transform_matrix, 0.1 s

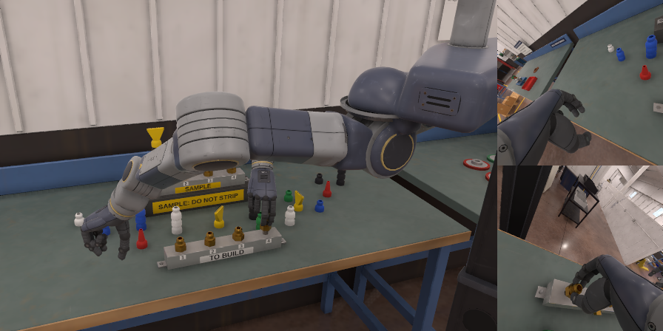R 444 44 936, -2 8 -100, -71 70 8, 13, tips 15 29 124, 24 57 125, 6 58 126, -11 43 56, -22 42 51. L 538 461 993, 0 0 -100, -94 -34 0, 38, tips 15 -20 124, 23 -74 125, 6 -73 125, -10 -40 66, -21 -39 60. Base. Camera -221 866 1555, 61 -68 -40, -74 -67 2
right matrix: -0.707 -0.707 -0.024 0.444 -0.706 0.703 0.084 0.044 -0.042 0.076 -0.996 0.936; gripper: 0.013; thumb: 0.015 0.029 0.124; index: 0.024 0.057 0.125; middle: 0.006 0.058 0.126; ring: -0.011 0.043 0.056; little: -0.022 0.042 0.051
left matrix: 0.343 -0.939 0.004 0.538 -0.939 -0.343 -0.001 0.461 0.002 -0.004 -1.000 0.993; gripper: 0.038; thumb: 0.015 -0.020 0.124; index: 0.023 -0.074 0.125; middle: 0.006 -0.073 0.125; ring: -0.010 -0.040 0.066; little: -0.021 -0.039 0.060
base: 0.000 0.000 0.000

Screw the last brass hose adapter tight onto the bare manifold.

right matrix: -0.707 -0.706 -0.033 0.445 -0.707 0.704 0.073 0.045 -0.028 0.075 -0.997 0.929; gripper: 0.000; thumb: 0.016 0.048 0.118; index: 0.022 0.050 0.123; middle: 0.005 0.045 0.118; little: -0.022 0.041 0.051
left matrix: 0.343 -0.939 0.004 0.538 -0.939 -0.343 -0.001 0.461 0.002 -0.004 -1.000 0.992; gripper: 0.039; thumb: 0.016 -0.020 0.124
